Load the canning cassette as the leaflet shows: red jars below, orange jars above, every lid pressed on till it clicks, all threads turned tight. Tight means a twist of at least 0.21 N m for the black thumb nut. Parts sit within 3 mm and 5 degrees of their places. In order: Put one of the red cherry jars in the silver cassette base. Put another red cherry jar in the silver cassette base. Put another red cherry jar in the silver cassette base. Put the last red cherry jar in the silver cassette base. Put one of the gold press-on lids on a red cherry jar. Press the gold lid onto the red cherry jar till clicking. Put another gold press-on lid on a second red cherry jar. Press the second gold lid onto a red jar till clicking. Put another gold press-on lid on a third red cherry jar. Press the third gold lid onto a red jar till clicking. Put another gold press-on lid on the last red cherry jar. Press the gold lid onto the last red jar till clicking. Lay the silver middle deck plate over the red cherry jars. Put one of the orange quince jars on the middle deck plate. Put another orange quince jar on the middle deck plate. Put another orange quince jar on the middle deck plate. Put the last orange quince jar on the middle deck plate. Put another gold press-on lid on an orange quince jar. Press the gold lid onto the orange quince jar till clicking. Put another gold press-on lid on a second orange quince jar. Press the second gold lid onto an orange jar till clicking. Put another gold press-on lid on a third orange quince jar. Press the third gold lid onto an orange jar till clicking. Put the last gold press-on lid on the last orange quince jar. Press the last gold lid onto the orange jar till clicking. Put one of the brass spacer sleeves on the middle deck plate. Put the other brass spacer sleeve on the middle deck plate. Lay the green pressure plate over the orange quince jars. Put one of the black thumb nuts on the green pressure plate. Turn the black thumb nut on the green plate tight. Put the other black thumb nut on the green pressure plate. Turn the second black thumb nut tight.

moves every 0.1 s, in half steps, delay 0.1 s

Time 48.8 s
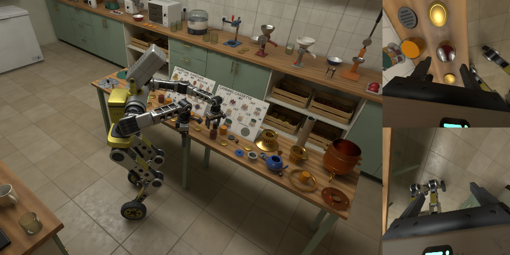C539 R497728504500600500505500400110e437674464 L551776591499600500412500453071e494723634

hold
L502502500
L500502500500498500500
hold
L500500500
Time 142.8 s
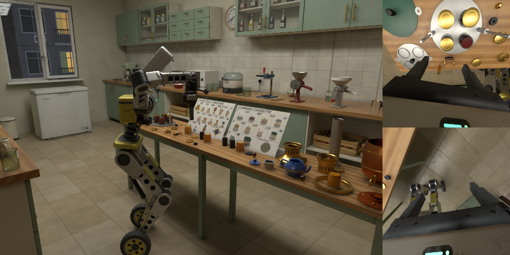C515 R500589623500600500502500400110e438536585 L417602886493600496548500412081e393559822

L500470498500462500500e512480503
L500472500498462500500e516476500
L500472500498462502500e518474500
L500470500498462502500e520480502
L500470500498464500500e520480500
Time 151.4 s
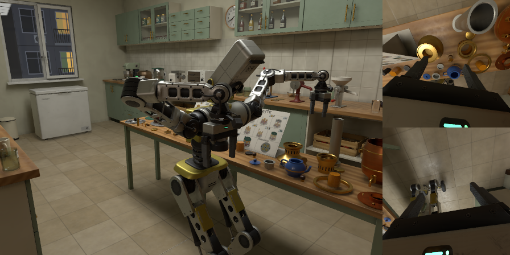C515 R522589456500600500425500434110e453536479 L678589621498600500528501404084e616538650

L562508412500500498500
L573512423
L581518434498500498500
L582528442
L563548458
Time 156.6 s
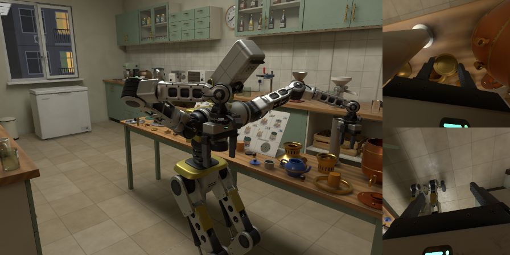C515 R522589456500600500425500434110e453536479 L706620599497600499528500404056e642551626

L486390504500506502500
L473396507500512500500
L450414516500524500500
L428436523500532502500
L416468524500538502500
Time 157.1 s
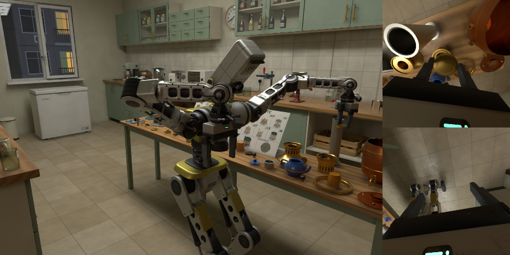C515 R522589456500600500425500434110e453536479 L696595602497600499512499401056e633543635

L412494525500540502500
L412518525502540502500e446512571
L412532525502540502500e441504562
L413542527500540502500e438498552
L416548524500538502500
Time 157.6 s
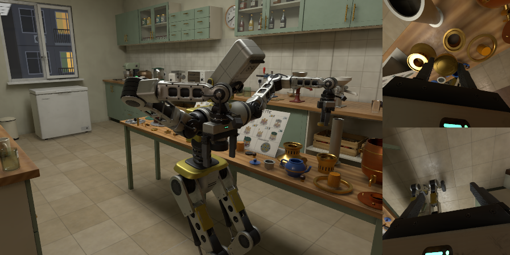C515 R522589456500600500425500434110e453536479 L673599609497600501476500403056e618545653

L432542520500530502500
L451532514500522502500
L473518507
L490506501500504500500
hold
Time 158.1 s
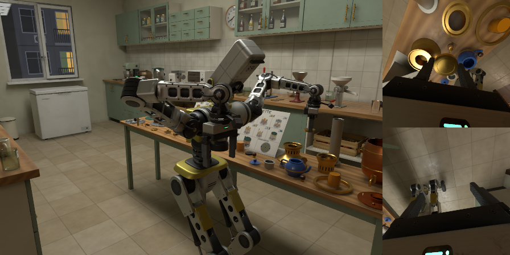C515 R522589456500600500425500434110e453536479 L662607612497600502460500409056e609544658

hold
hold
hold
L502500500
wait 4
B495500500
B489500500
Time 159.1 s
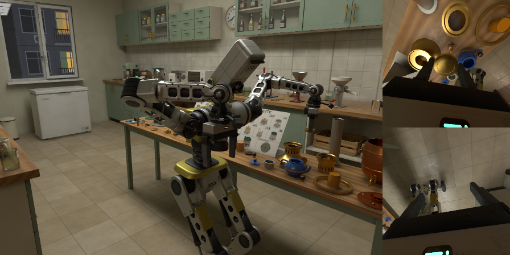C515 R521589457500600500425500434110e453536479 L662607612497600502459500409056e609544659

B483500500
B477500500
B471500500
B466500500
B461500500
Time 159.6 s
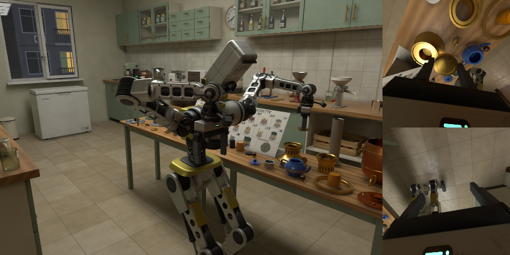C515 R513589467500600500425500434110e444536489 L653606623497600502459500409056e600544668

B456500500
B452500500
B448500500
B443500500
B439500500
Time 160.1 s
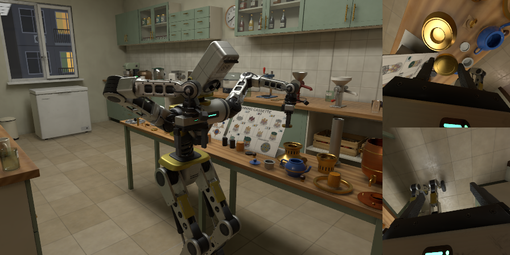C515 R495589486500600500425500434110e427536509 L636607642497600502459500409056e583544688

B436500501
B433500501
B431500500
B429500500
B427500500
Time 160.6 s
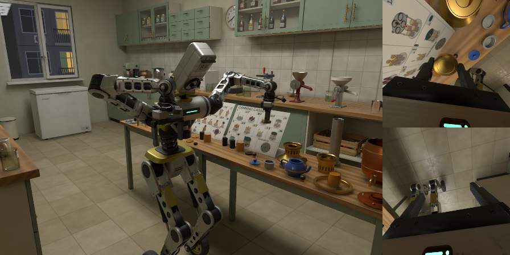C515 R471589514500600500425500434110e403536536 L612606670497600502460500409056e559544716

B426500500
B425500500
B425500500
B425500500
B425500500
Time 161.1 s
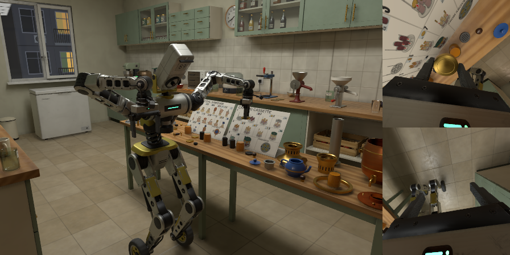C515 R445589544500600500425500434110e376536566 L585606700497600502460500409056e532544746

B426500500
B428500500
B431500501
B433500501
B436500500
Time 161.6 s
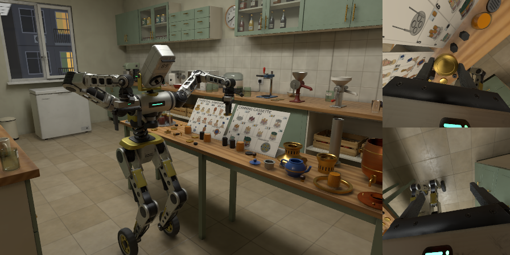C515 R420589572500600500425500434110e351536595 L560606729497600501460500408056e507544774

B439500500
B443500500
L502500500 B447500500
B451500500
B455500500
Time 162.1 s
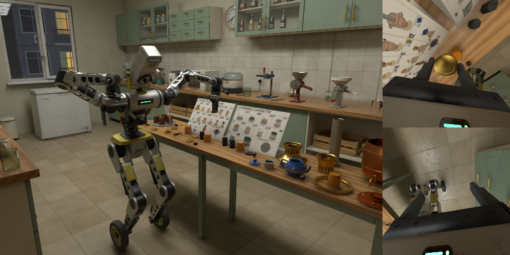C515 R400589595500600500425500434110e332536617 L540606751497600501460500408056e487544797

B460500500
B466500500
B471500500
B477500500
L500500500 B482500500
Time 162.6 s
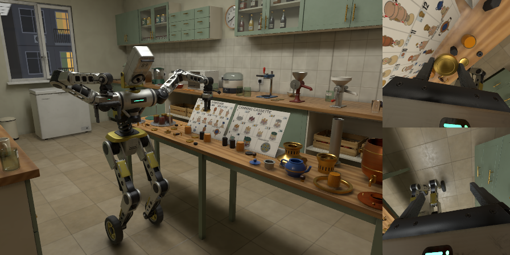C515 R388589608500600500425500434110e320536630 L529606765497600501460500408056e476544810

B488500500
B494500500
B499500503
B500500509
B500500519
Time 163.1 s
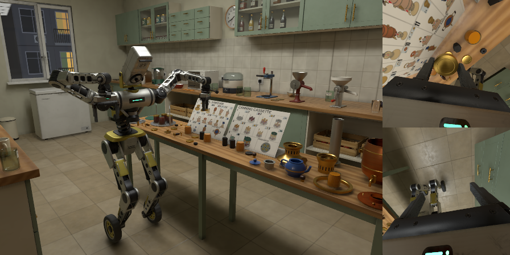C515 R388589610500600500426500433110e319536632 L526606768497600502461500408056e473544813

B500500529
R502500500 L500500502 B500500538
B499500546
L498500502 B499500553
B500500560
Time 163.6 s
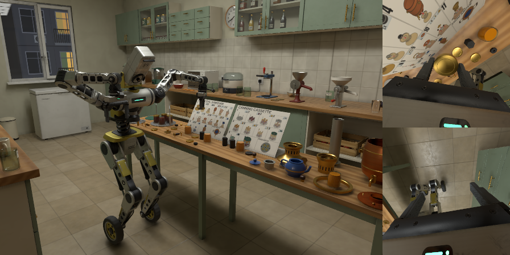C515 R405589611500600500437500423110e334536622 L518606788497600501475500403056e459544825

B500500567
R502500500 B500500573
L500500502 B500500577
B500500579
B500500581
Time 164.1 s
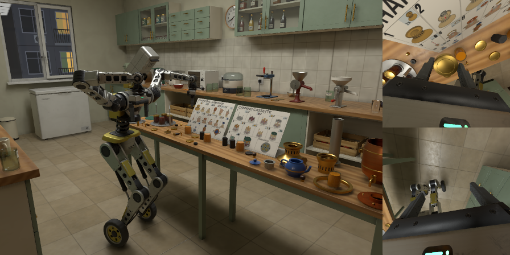C515 R436589619500600500460500408110e364535611 L497606820497600500502500400056e430543839

B500500583
L498500500 B500500583
B500500581
B500500578
B500500575
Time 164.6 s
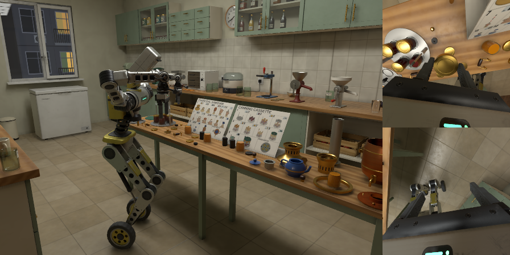C515 R466589637500600500489500401110e400535608 L464606847497600499532500405056e394543845

B500500570
B500500565
L502500500 B500500558
B500500551
B500500543
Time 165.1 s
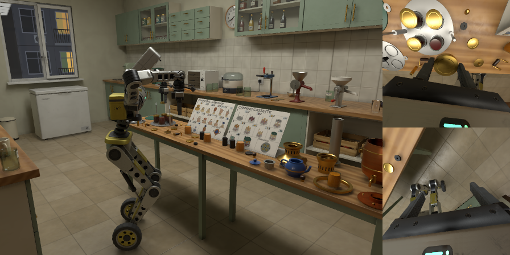C515 R485589657500600500512500401110e427535613 L434606861497600498553500415056e367543843

B500500535
R498500498 B500500525
L502498500 B500500516
L504498498
hold
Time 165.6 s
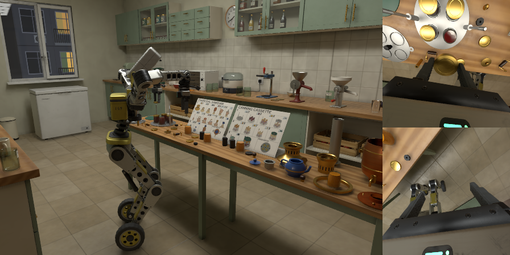C515 R490589665500600500520500402110e437536616 L423606864497600498560500420056e357543840

hold
hold
hold
L506504499
L512516499500502500500
L512550499
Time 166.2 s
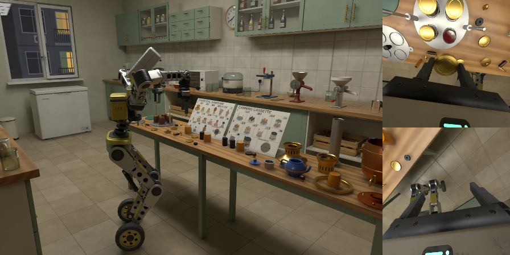C515 R490589665500600500520500402110e436536616 L425608864497600498559500419056e359544841

L506584499
L502600500
L502598498
L502580500
L500556500500502500500
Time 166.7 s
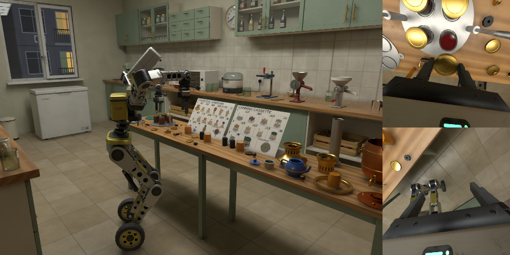C515 R490589665500600500520500402110e436536616 L426631863497600498559500419056e363549846

L500528500
hold
hold
L500500500
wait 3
L513504510
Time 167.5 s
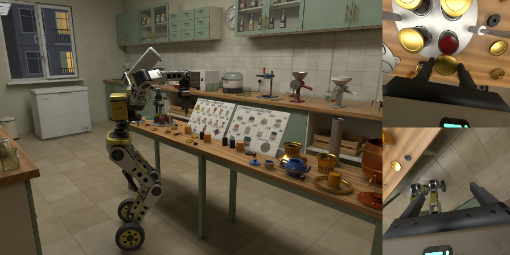C515 R490589665500600500520500402110e436536616 L426635863497600498558500419056e364550847

L527508523
L534512530
L532512528
L520516518
L509518507
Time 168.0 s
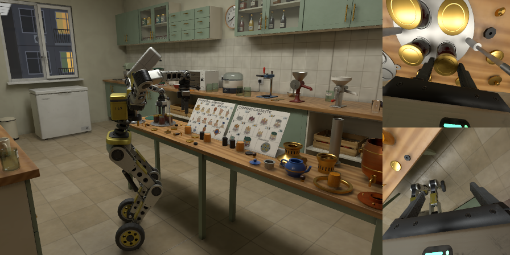C515 R490589665500600500520500402110e436536616 L433638870497600498558500419056e370557852

L502520502
L500520500500498500510
L500514500
hold
hold
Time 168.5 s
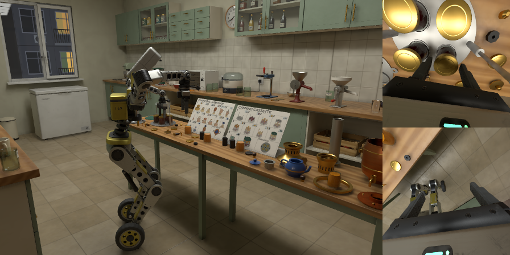C515 R490589665500600500520500402110e436536616 L433642870497600498559500419066e371559853

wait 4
L500500498
hold
hold
hold
L496486498502500496500
L494476497503500494500
L496480497503500496500
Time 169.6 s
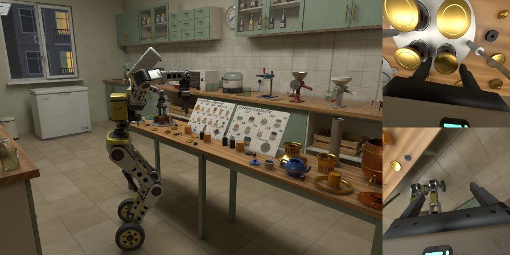C515 R490589665500600500520500402110e436536616 L432639869499600499559500419066e369556851

hold
hold
L500500500500500500464
hold
hold
